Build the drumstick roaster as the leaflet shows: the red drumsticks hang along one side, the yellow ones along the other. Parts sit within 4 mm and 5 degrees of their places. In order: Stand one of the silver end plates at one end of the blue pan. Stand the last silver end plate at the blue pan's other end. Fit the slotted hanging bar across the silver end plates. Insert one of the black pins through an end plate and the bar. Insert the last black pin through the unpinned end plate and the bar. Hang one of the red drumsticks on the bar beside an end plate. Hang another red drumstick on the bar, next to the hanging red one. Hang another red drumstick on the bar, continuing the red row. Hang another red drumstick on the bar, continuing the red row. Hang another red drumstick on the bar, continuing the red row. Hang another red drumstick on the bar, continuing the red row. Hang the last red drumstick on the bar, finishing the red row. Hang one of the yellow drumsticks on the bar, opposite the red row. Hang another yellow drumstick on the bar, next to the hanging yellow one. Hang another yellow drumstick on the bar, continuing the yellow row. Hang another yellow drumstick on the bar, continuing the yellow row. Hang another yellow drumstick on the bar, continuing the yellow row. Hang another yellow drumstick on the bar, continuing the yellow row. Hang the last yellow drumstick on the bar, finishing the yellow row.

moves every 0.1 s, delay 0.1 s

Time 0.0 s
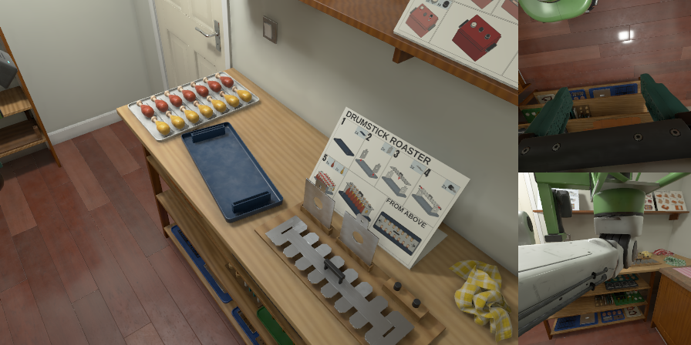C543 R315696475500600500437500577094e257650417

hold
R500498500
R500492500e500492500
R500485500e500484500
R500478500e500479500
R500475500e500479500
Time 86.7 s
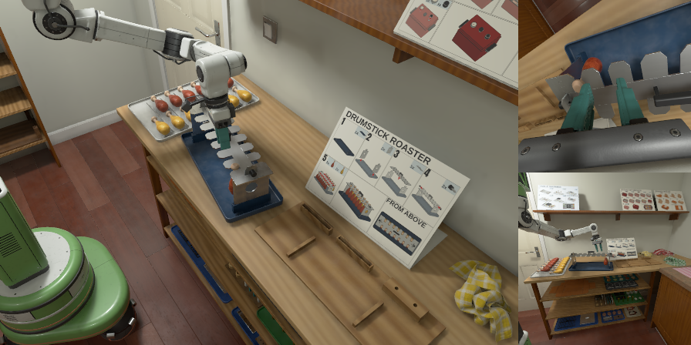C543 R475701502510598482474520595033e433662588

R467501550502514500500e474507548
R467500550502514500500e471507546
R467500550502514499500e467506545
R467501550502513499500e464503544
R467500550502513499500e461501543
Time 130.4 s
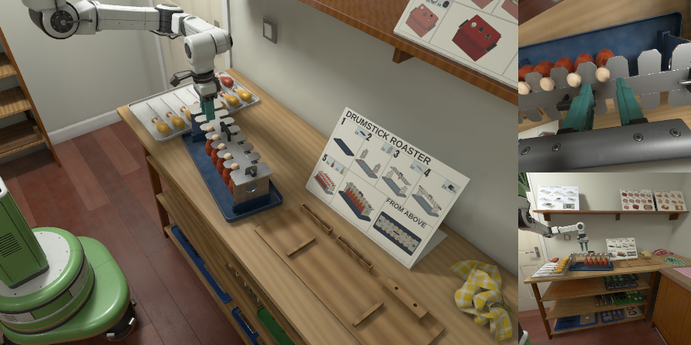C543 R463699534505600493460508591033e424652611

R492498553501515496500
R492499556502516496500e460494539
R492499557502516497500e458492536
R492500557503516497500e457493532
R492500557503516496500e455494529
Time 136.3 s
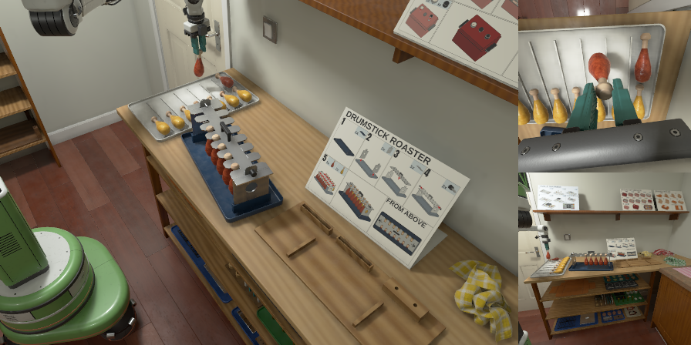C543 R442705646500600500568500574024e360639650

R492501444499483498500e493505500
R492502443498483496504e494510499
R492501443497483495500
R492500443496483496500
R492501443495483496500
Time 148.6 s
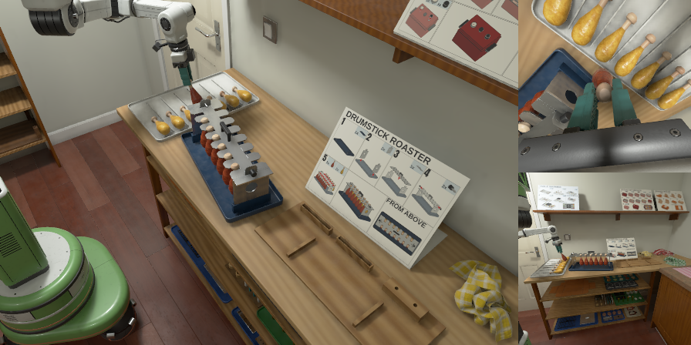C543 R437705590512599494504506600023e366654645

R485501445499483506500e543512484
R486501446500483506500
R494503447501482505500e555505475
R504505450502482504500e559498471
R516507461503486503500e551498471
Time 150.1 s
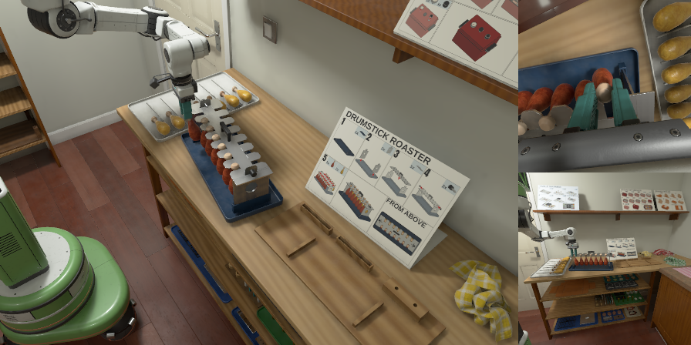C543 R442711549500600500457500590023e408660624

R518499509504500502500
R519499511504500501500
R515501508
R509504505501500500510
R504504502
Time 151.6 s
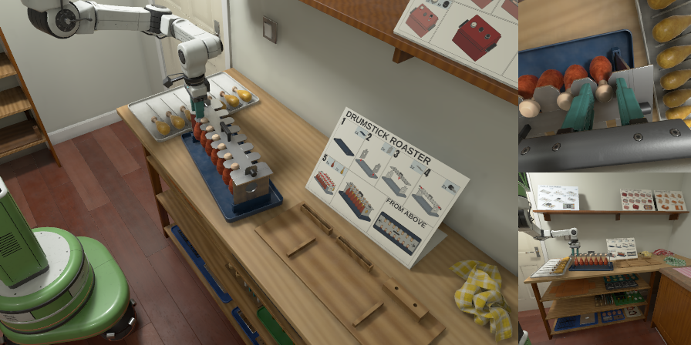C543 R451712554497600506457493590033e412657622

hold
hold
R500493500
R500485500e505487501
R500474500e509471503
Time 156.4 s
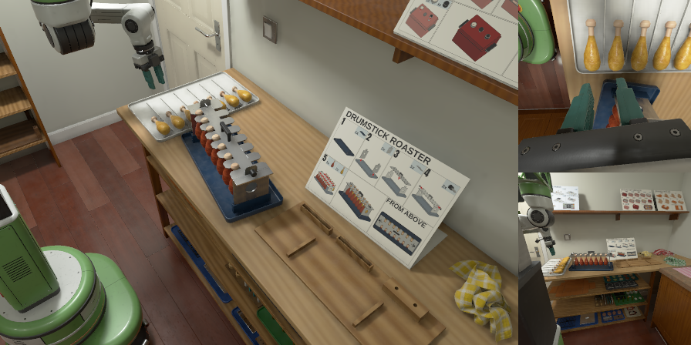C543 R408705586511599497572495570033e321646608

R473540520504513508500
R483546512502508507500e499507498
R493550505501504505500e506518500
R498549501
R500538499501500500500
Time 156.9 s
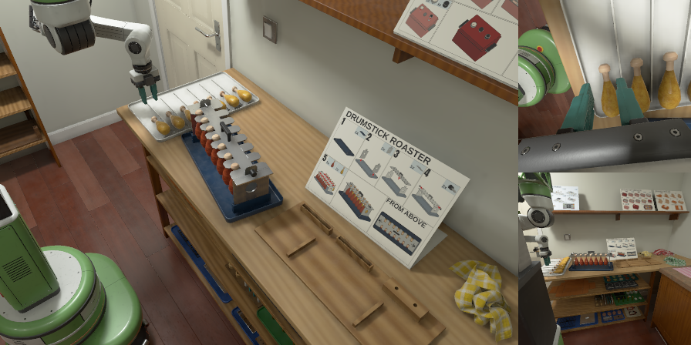C543 R399730592500600499581500559033e320653605

R500524499
R500512500
hold
hold
hold
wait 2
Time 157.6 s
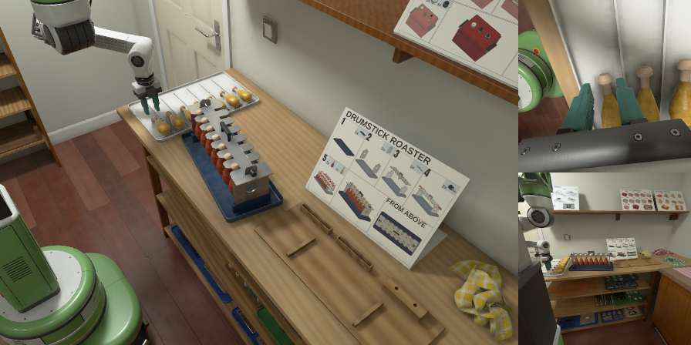C543 R399736592500600500581500559033e320656604

R501499499
hold
R501500499
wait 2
R500505500
R499512501500501500500
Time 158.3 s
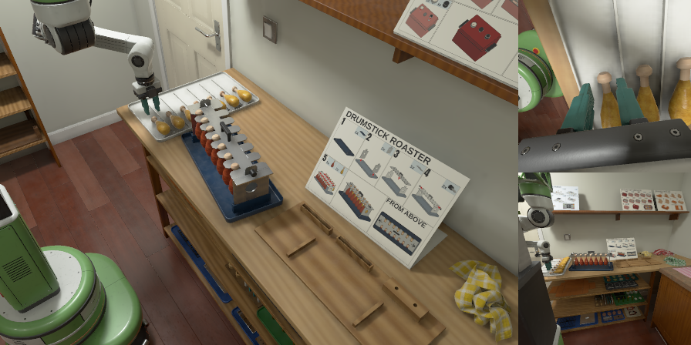C543 R400736591500600500581500559033e321656604

R499520501
R500525500500501500500
R500521500
R500514500
R500507500
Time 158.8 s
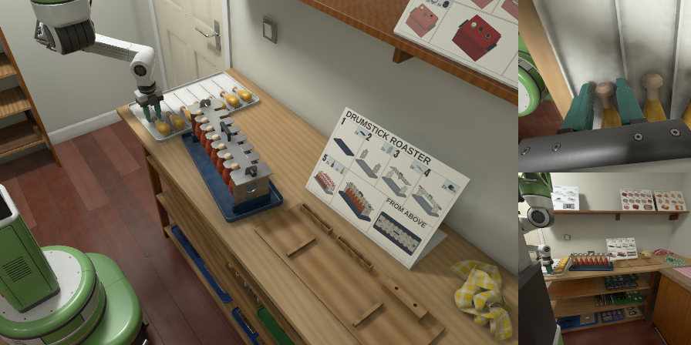C543 R400747592500600500582500558033e322662603

R500503500
R500501500
hold
R500500500500500500490
hold
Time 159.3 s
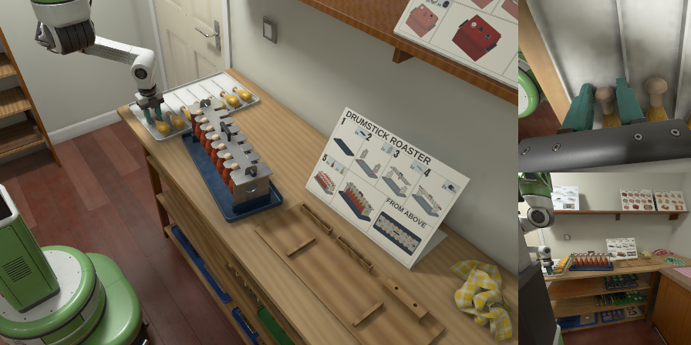C543 R400749592500600500582500558033e322662603

hold
hold
hold
hold
R500490499
R500479499
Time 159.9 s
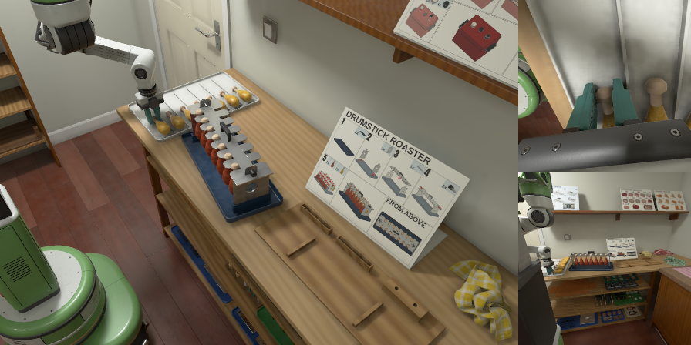C543 R400747592500600500582500558024e322661603

R501464499
R502452498
R502445497
R502444497
R503446497
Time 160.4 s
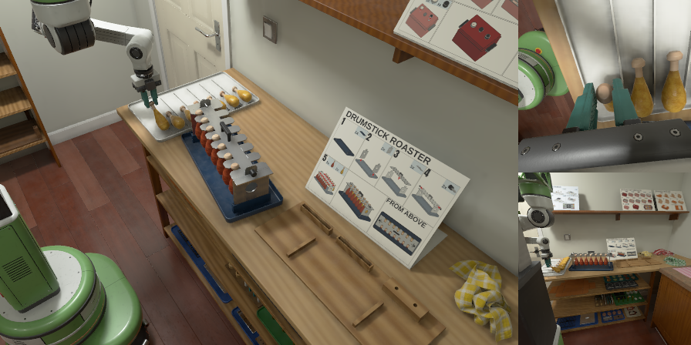C543 R400723591500600500582499558024e321648607

R506450497499499500500
R515464496499496500500
R527479496500492500492
R542490496500488500500
R552496496500486500500
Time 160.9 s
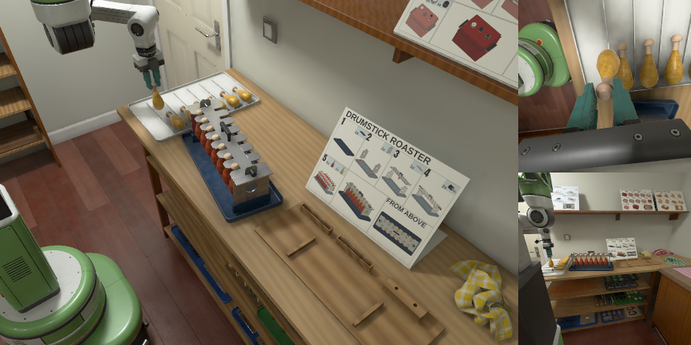C543 R411706589500600500575500566024e333643616

R557499496500484500500
R557500496500484500500
R557499495500484499504
R557499495500484499500
R557499495500484500500
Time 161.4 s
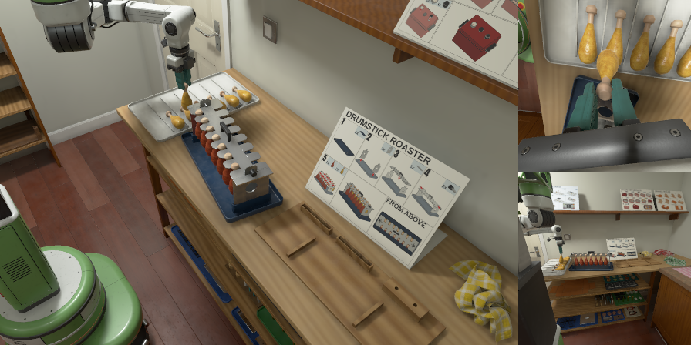C543 R442706587500600499553500585023e367650623

R557499495500484500500
R558499495501484499500e556499495
R557499494501484499500e554497492
R555499488500483499500e553498488
R551499479500483499500
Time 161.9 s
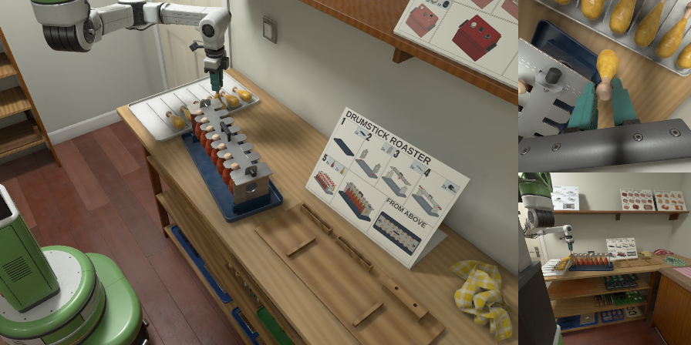C543 R472706583500600499525501597023e398650619

R542500467501485499500
R534501456501487499500
R528501450500488499500
R525500448500488500500e541503474
R524501448500488500500e540501472
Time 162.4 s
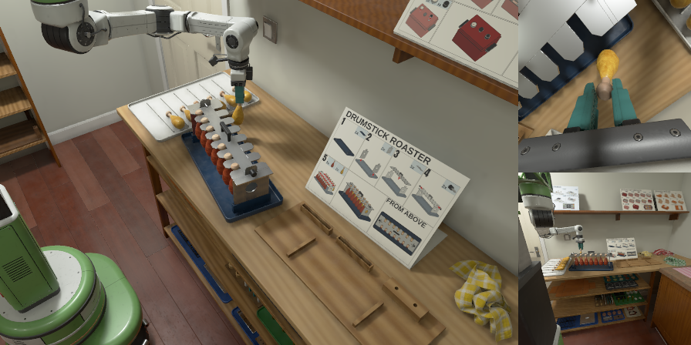C543 R490706560500600500500500600023e422652607

R524501448500488500500e539501469
R524501447500489499500e537501467
R524500447500489499500e536500464
R524500447500488500500e534500461
R523501448499488500500e532500459
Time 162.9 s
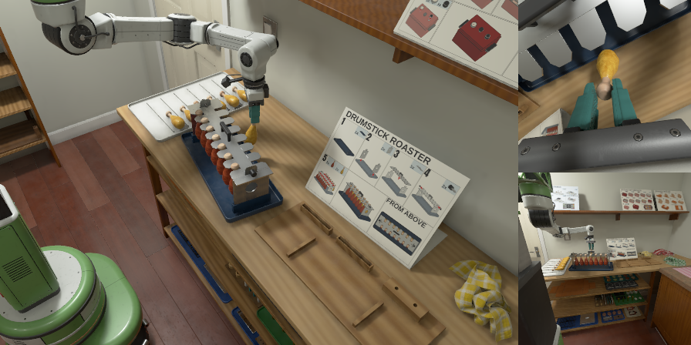C543 R503707532500600500478500598023e442653588

R524501448499489499500e530498457
R524501448500489499500
R522501449500489499500
R519503453500490499500
R513505465500494500500
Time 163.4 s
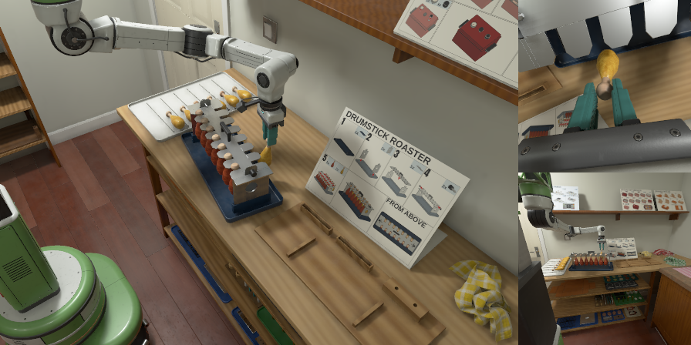C543 R515708505500600500459500591023e456652563

R507506477500497500500
R502504489
hold
hold
hold
R494499497499500499500
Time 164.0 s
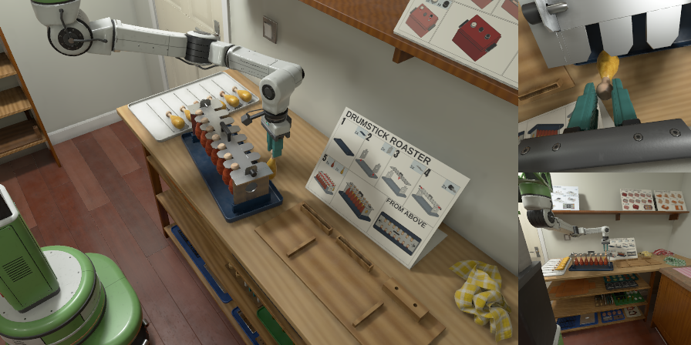C543 R516710498500600500456500590023e458652557

R487500494498500499500e497501509
R480500491497500499500e495505511
R477500490497500499500e493510511
R476501488497500499500e493510510
R479501489497500499500
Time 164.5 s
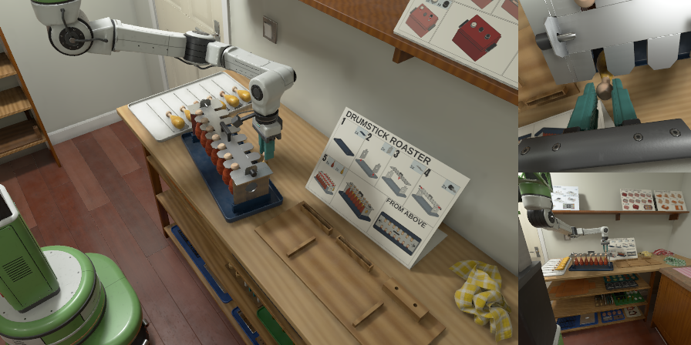C543 R508710494503600496456505590023e455656562

R485502492
R491504496498500500510
R496503498
hold
hold
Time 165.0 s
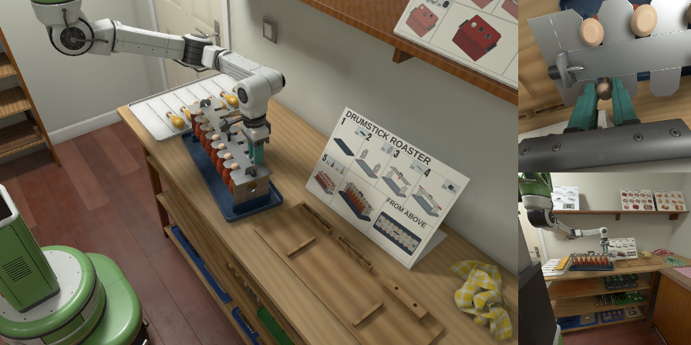C543 R502712492504600492456508590023e454658564

hold
hold
hold
hold
hold
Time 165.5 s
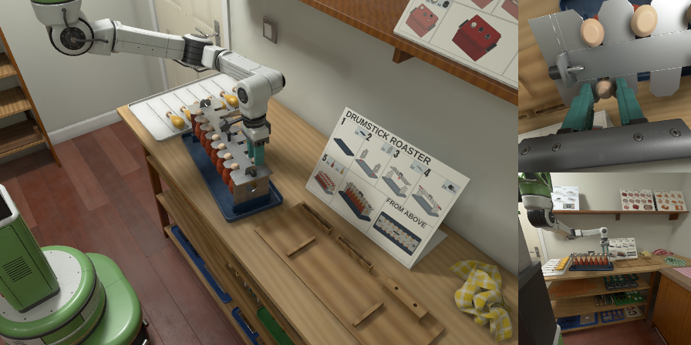C543 R502712491503600492456508590033e454658564

hold
hold
hold
R500492499499500498500
R500482499496501496500
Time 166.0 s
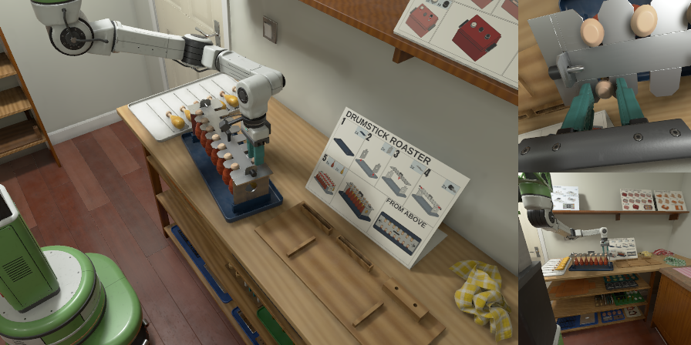C543 R502712491503600492456508590033e454658564

R499471501492501494500
R497466504490502492500
R488473514492506493500e485499531
R479485525496510496500e480500535
R471494535500513498500e474503539
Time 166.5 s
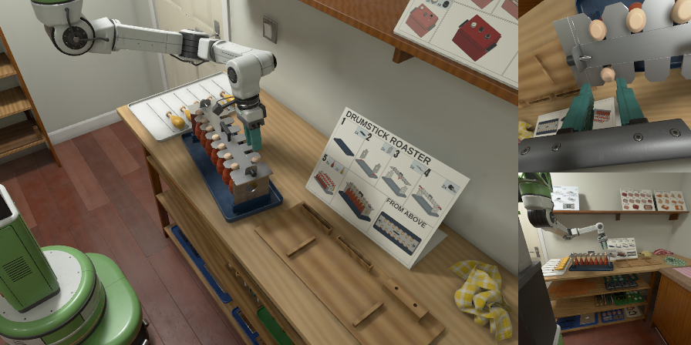C543 R499698495514597479464525590033e447658578

R465498541502515498500e469505540
R462501544503516498500e464505541
R462501545503516498500e461503540
R463501545503516498500e458502538
R463500545503516498500e455501536
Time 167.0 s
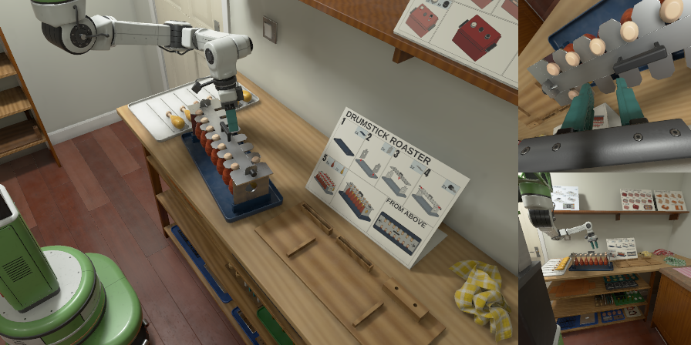C543 R481697517513597479491523597033e427660600

R463500545503516498500e452499533
R463500545504516498500e450497531
R463501545504516497500e446496528
R463501545504516497500
R463500546505516497500
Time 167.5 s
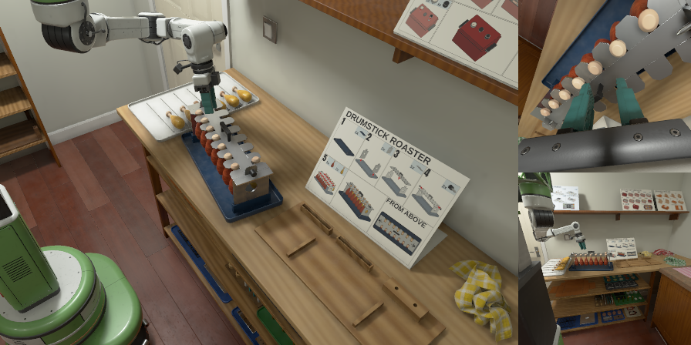C543 R463697539513597480518517597033e406659613

R463500546505516497500
R463501545505516497500
R464500545506515496500e432488508
R464501545506515497500e433485503
R465503545507515498500
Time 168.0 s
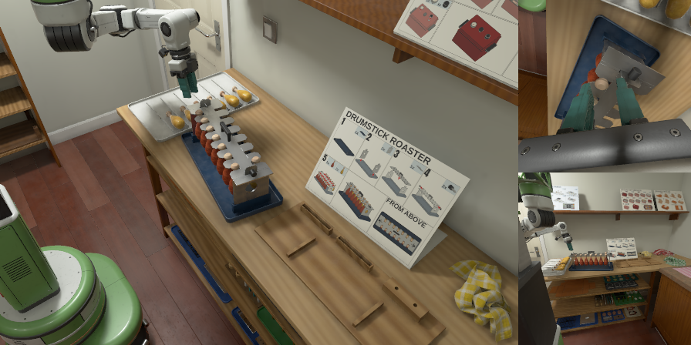C543 R444698563515598485546506589033e371656621

R467514541508514501500
R469525537509513504500
R472536533508512508500
R475542530507510510500
R477545527505509508500
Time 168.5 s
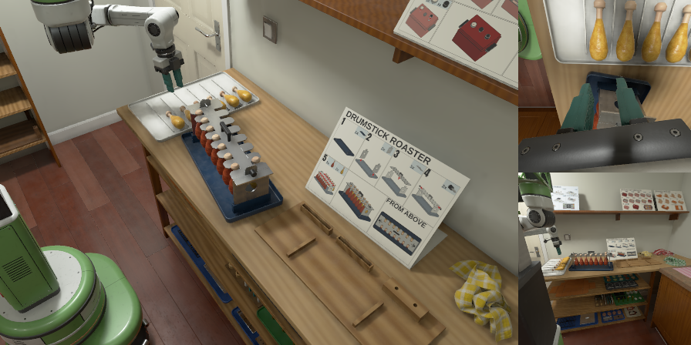C543 R425710586507600496568498573033e344652618

R478545526503509504500e481504492
R478544525501509502500
R480541524501509501500
R485531518500507500500
R490520512500504500500
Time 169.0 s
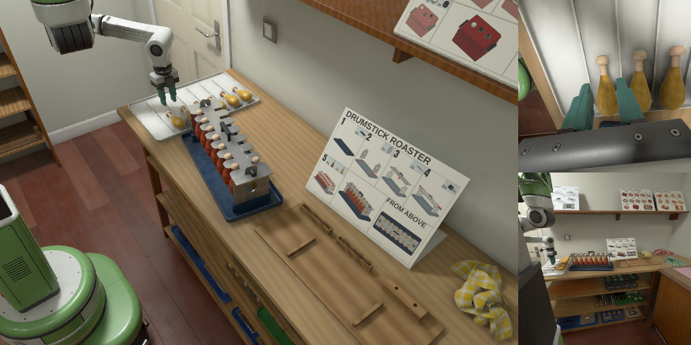C543 R414733599500600500579500561033e334655613

R495509505500502500500
R499503501
hold
hold
R500505500
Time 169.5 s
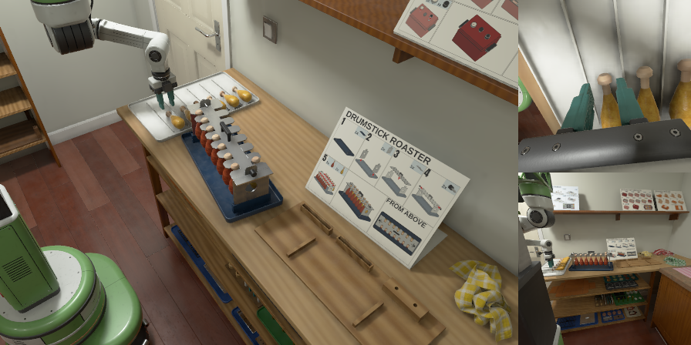C543 R412737601500600499581500559033e333656612

R500511500
R500519499
R501524499
R500521500501500500500
R500514500
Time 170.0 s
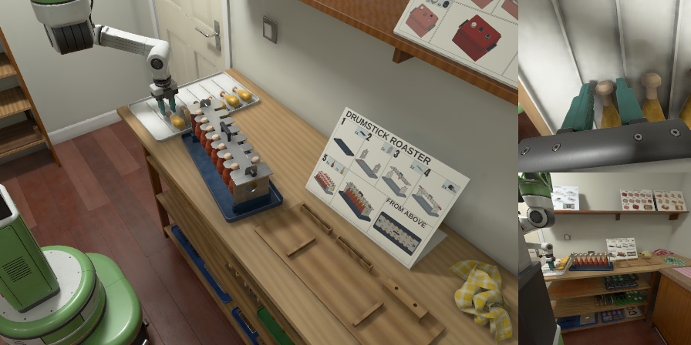C543 R412747601500600500581500559033e335661611

R500507500
R500503500
R500501500
hold
R500500500500500500490
hold
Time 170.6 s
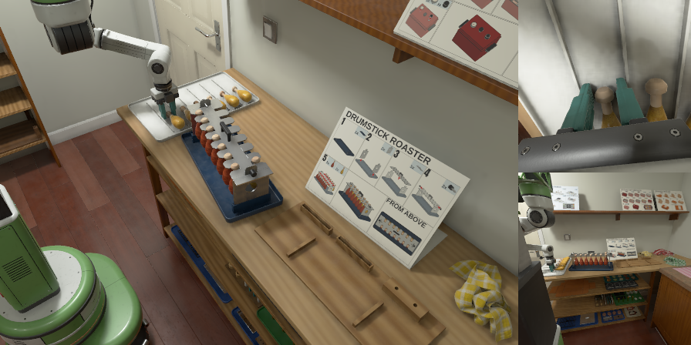C543 R412749601500600500581500559033e335662611

hold
hold
hold
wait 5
R500490499
R501479499
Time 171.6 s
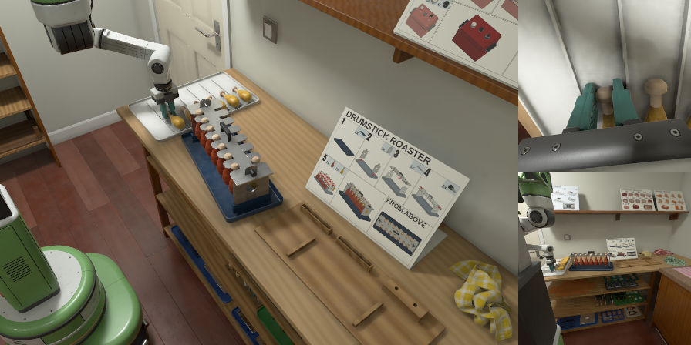C543 R412749601500600500581500559024e335662611

R501464498
R501451498
R501444497
R502443497
R504446497
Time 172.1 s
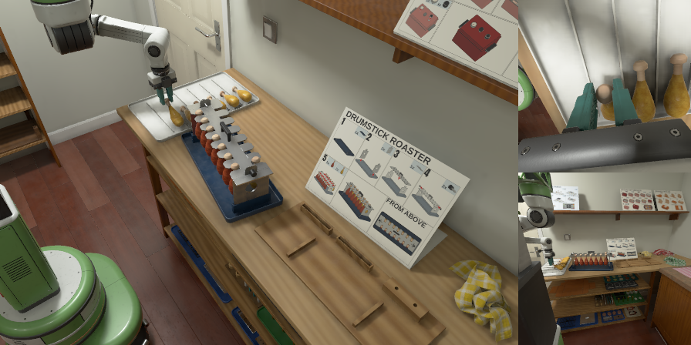C543 R413725600500600500581500559024e333649615

R506451496499498500500e506473508
R516464494499495500500e516482511
R527479493500491500492e530495513
R541491490500487500500e547505515
R551496488500483500500e558508515
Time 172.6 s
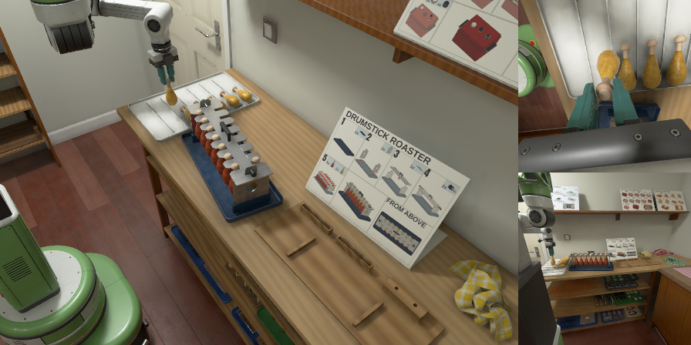C543 R422706597500600500575500566024e346642621

R556499486500481500500e563509512
R556500486500481499504e562510506
R556499487500481499500e560507502
R556499487500481500500
R556499486500481500500
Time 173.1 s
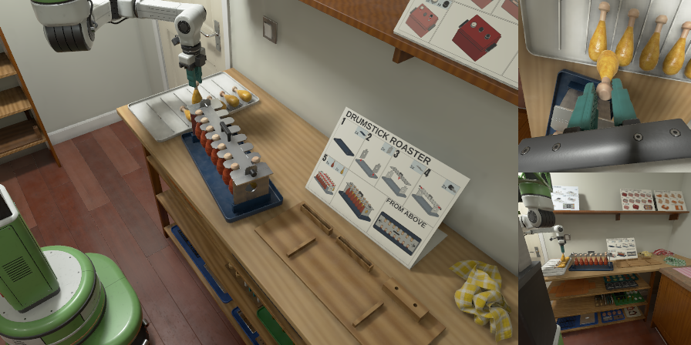C543 R448706591500600500551500586023e372646624

R555499485501482499500
R553499481501482499500
R550499475500482499500e553501484
R542500464500483499500e550501481
R534500455500484499500e546502479
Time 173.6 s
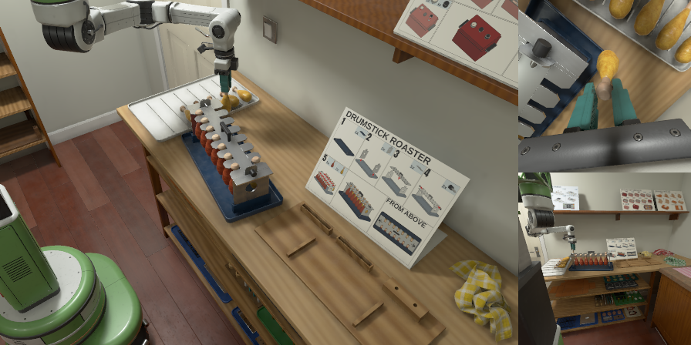C543 R479706579500600500516500599023e408648616

R527501449500485499500
R524501448500486500500
R524501447500487500500
R524502447500487500500e540504468
R524502447500486499500e538501467
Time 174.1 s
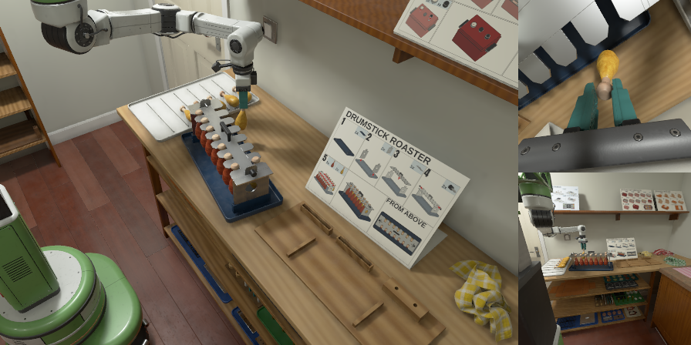C543 R494707552500600500490500599023e431651601

R524501447500486499500e536501464
R524500447500486500500e535500461
R523501448500487500500e533500458
R522502449500488499500e529500458
R520503453500489499500e524500460
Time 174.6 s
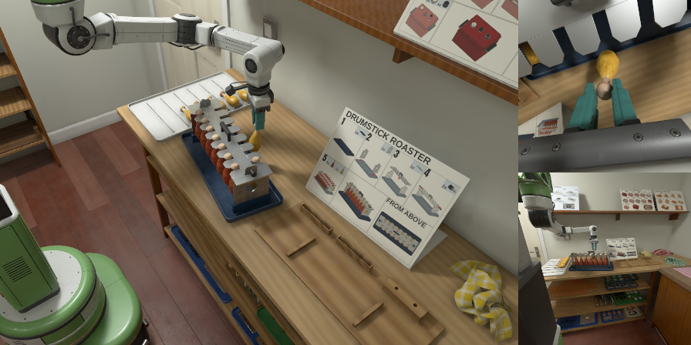C543 R506708524500600500465500594023e449651579

R513505464500492500500e517502468
R506506477e509502481
R501504489
R500501496
hold
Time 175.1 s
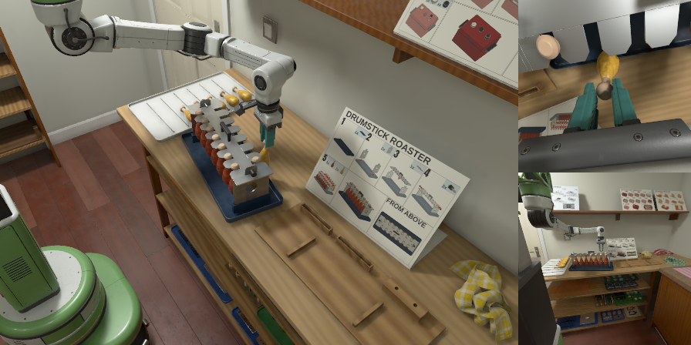C543 R511710510500600500456500590023e454651570

hold
R494500498499500499500
R487500495498500499500
R480500491497500499500
R476499489497500499500
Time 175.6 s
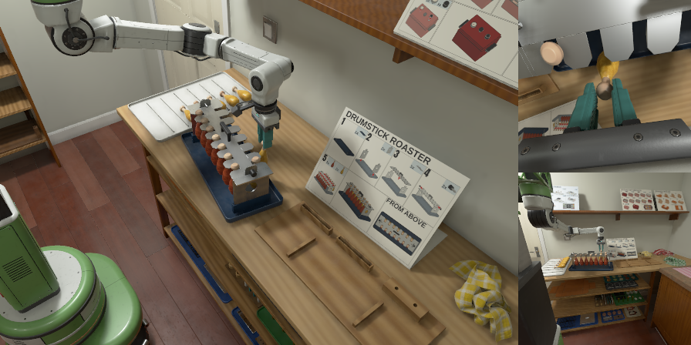C543 R508710509501600499457502590023e453653571

R476499489497500498500
R479500489497500499500
R485503492497500499500e495505505
R491504495498500500510
R496503498
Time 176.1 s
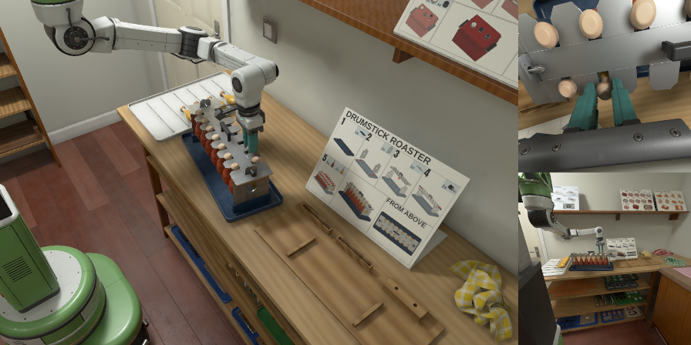C543 R497711504504600493457508590023e448657576

R499501499500500500500
hold
hold
hold
hold
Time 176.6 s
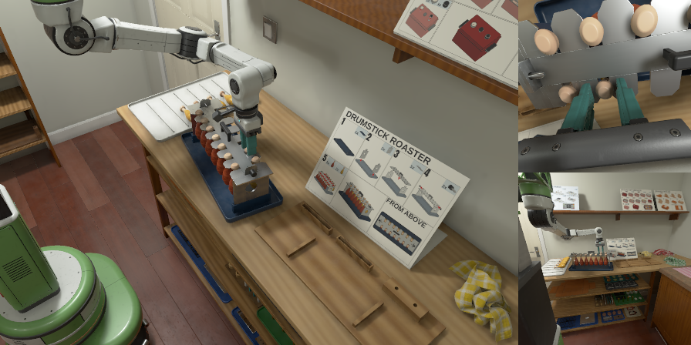C543 R497712503504600493457508590033e448657576

hold
hold
hold
hold
R500491500498500499500
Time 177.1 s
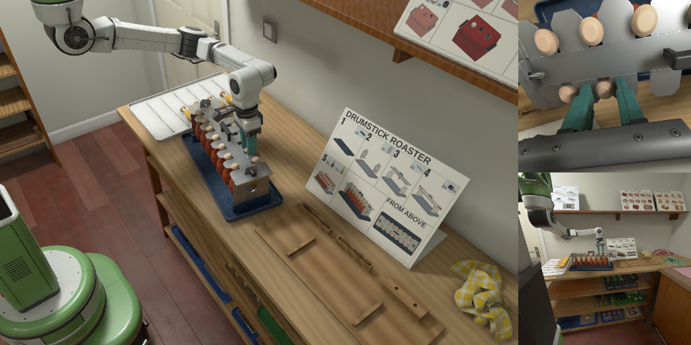C543 R497712503504600493457508590033e448657576

R500482499496500497500
R500471500492501494500
R497466503490503492500
R490473515492506493500e481497529
R482485526497510495500
